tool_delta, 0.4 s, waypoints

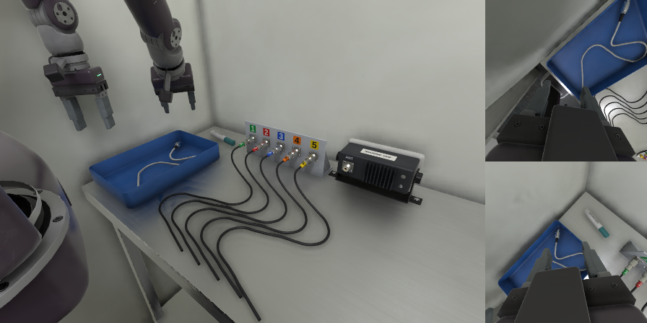R -188 207 691, -11 84 53, 98 0 21, 60. L -363 200 568, 0 100 1, 100 0 0, 60. Base. Camera 373, -3 50 87, 100 6 0

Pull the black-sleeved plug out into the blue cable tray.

done
